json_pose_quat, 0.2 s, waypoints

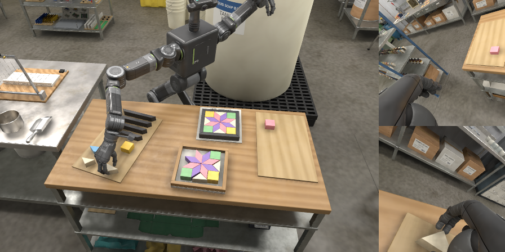R 331 -816 40, 0 0 -100, 31 -95 0, 37, tips 15 21 124, 24 72 125, 6 72 125, -10 40 66, -22 39 60. L 264 288 452, 0 0 -100, -100 0 0, 96, tips 15 12 123, 21 -106 124, 4 -106 125, -13 -107 122, -28 -104 102. Base. Camera 1205 -1106 1100, -54 49 -69, 67 74 -1
{"right": {"position": [0.331, -0.816, 0.040], "rotation": [0.001, 0.988, 0.155, 0.001], "gripper": 0.037, "thumb": [0.015, 0.021, 0.124], "index": [0.024, 0.072, 0.125], "middle": [0.006, 0.072, 0.125], "ring": [-0.010, 0.040, 0.066], "little": [-0.022, 0.039, 0.060]}, "left": {"position": [0.264, 0.288, 0.452], "rotation": [0.000, 0.707, -0.707, 0.000], "gripper": 0.096, "thumb": [0.015, 0.012, 0.123], "index": [0.021, -0.106, 0.124], "middle": [0.004, -0.106, 0.125], "ring": [-0.013, -0.107, 0.122], "little": [-0.028, -0.104, 0.102]}, "base": [0.000, 0.000, 0.000]}

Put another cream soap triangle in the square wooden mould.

{"right": {"position": [0.330, -0.816, 0.040], "gripper": 0.020, "thumb": [0.015, 0.030, 0.124], "index": [0.024, 0.065, 0.125], "middle": [0.006, 0.065, 0.125], "ring": [-0.010, 0.040, 0.067], "little": [-0.021, 0.039, 0.059]}, "left": {"rotation": [0.001, 0.707, -0.707, 0.000]}}
